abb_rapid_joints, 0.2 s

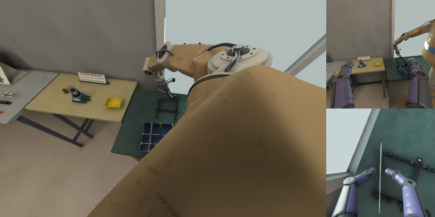R joints 69 36 -128 37 -65 14 -30, 306 -574 63, -32 -27 -91, -65 76 0, 20, tips 0 -18 146, 0 19 147. L joints 4 64 34 97 -81 53 134, 343 357 503, 33 -94 -7, -94 -33 -3, 126, tips 0 75 146, 0 -74 147. Torso joints 712. Base. Head -58 56. Camera 52 -60 709, 30 -48 -83, -85 -53 0
T_ROB_R: MoveAbsJ [68.8,36.3,-128.2,37.3,-65.0,13.5,-30.1], vmax, fine, tool0;
T_ROB_R: g_MoveTo 20.1;
T_ROB_R: Set_thumb [0.0,-17.9,146.3];
T_ROB_R: Set_index [0.0,18.7,146.8];
T_ROB_L: MoveAbsJ [3.8,64.1,34.0,97.2,-80.8,53.2,133.5], vmax, fine, tool0;
T_ROB_L: g_MoveTo 126.1;
T_ROB_L: Set_thumb [0.0,74.6,146.0];
T_ROB_L: Set_index [0.0,-74.1,146.5];
Set_torso [711.8];
Set_base [0.0,0.0,0.0];
Set_head [-57.9,55.9];

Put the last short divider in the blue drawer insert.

T_ROB_R: MoveAbsJ [65.5,32.8,-130.5,30.2,-63.0,17.6,-31.2], vmax, fine, tool0;
T_ROB_R: g_MoveTo 10.9;
T_ROB_R: Set_thumb [0.0,-12.1,146.3];
T_ROB_R: Set_index [0.0,13.2,146.8];
Set_head [-57.8,55.8];
